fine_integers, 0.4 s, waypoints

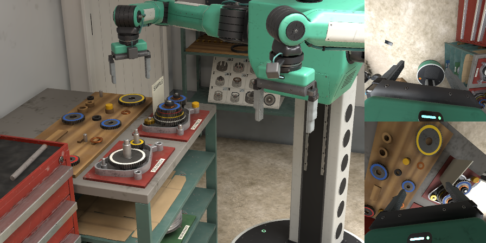R 309 -517 157, 1 -1 -100, -85 53 -1, 108. L 675 236 307, 0 0 -100, 0 -100 0, 110. Base. Camera 1765 771 836, -74 -55 -40, -58 81 -3
30923,-51669,15694,-15215,27467,-148,10780,67482,23574,30689,-31406,-17,34,11000,0,0,0

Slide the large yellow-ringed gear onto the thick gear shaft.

24203,-57740,12694,-15403,27417,-81,10779,67471,23654,30639,-31413,-16,21,11000,-6,-14,4
